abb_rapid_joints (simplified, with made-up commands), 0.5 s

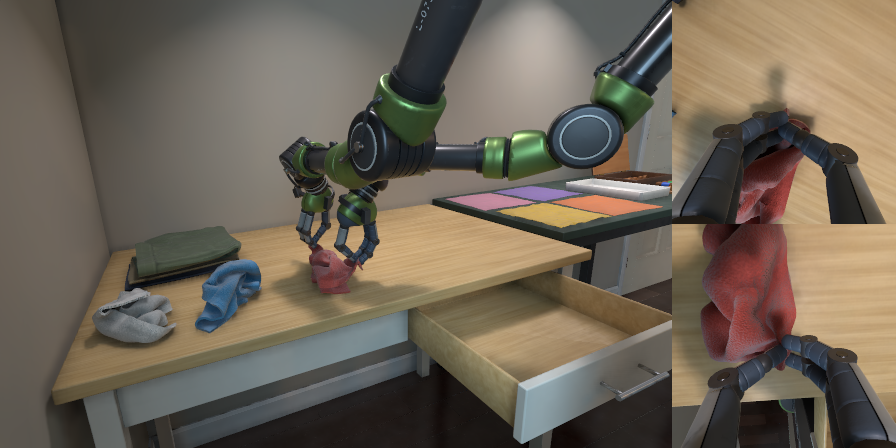R joints -40 26 64 27 -63 117, 532 193 886, 17 -4 -98, 6 -100 5, 0, tips 0 -5 142, 12 6 144, -12 7 145. L joints 6 28 62 34 -71 97, 696 241 886, 16 12 -98, 39 -92 -5, 0, tips 0 3 141, 12 -4 144, -12 -6 145. Torso joints 721. Base. Camera -201 533 1184, 90 -36 -26, -38 -92 -5
T_ROB_R: MoveAbsJ [-40.2,26.3,64.5,27.2,-62.6,116.5], v10, fine, tool0;
T_ROB_R: g_MoveTo 0.0;
T_ROB_R: Set_thumb [0.0,-5.5,141.6];
T_ROB_R: Set_index [11.5,6.2,144.1];
T_ROB_R: Set_middle [-11.5,7.1,144.5];
T_ROB_L: MoveAbsJ [5.9,28.0,61.8,34.4,-70.9,96.7], v10, fine, tool0;
T_ROB_L: g_MoveTo 0.0;
T_ROB_L: Set_thumb [0.0,2.7,140.5];
T_ROB_L: Set_index [11.5,-4.3,143.8];
T_ROB_L: Set_middle [-11.5,-6.3,144.8];
Set_torso [720.8];
Set_base [0.0,0.0,0.0];

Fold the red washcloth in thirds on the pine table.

T_ROB_R: MoveAbsJ [-35.3,16.6,91.0,29.2,-73.4,115.1], v300, fine, tool0;
T_ROB_R: Set_thumb [0.0,12.4,131.5];
T_ROB_R: Set_index [11.5,-8.8,137.1];
T_ROB_R: Set_middle [-11.5,-9.5,136.4];
T_ROB_L: MoveAbsJ [7.7,22.4,82.4,40.3,-82.5,95.7], v200, fine, tool0;
T_ROB_L: Set_thumb [0.0,-13.3,131.5];
T_ROB_L: Set_index [11.5,9.4,136.8];
T_ROB_L: Set_middle [-11.5,9.6,136.5];
Set_base [-0.1,0.0,0.0];
